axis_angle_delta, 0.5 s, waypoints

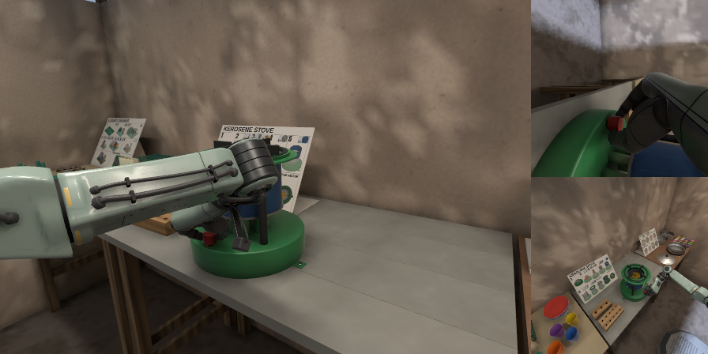R 619 49 84, 59 35 -72, -50 87 1, 12, tips 18 34 148, 21 77 149, 8 53 76, -14 51 67. Base. Camera 234 -412 357, 76 60 -25, 61 -79 -3

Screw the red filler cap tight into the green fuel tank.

position: -0.1 0.0 -0.2; rotation: -0.02 0.06 -1.00 7.6; gripper: 0.0; thumb: 0.3 1.4 -0.4; index: 0.2 -1.3 -0.4; middle: 0.0 0.1 0.0; ring: 0.0 0.1 0.0
base: 0.0 0.0 0.0
